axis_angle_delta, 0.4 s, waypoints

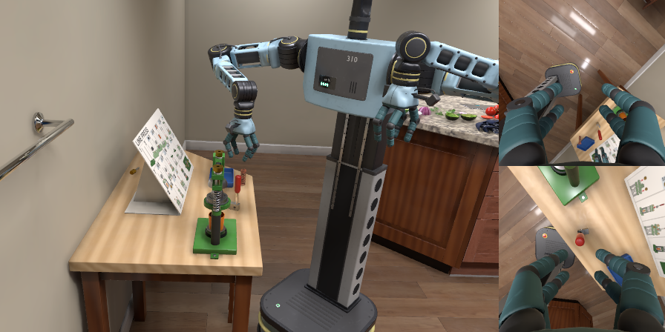R 326 -220 970, 0 0 -100, 21 -98 0, 38, tips 18 -27 131, 19 27 131, -19 27 131, -19 -27 131. L 303 278 1166, -1 0 -100, 98 -18 -1, 54, tips 18 35 131, 19 -35 131, -19 -36 131, -19 35 131. Base. Camera 1246 633 1455, -69 -61 -39, -68 73 6

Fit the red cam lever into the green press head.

right position: -0.3 0.0 -5.6; rotation: -0.01 -0.01 1.00 10.9; gripper: 3.8; index: 0.0 0.0 0.0; middle: 0.0 0.0 0.0; ring: 0.0 0.0 0.0
left position: 0.0 0.0 0.0; index: 0.0 0.0 0.0; middle: 0.0 0.1 0.0; ring: 0.0 0.0 0.0
base: 0.0 0.0 0.0
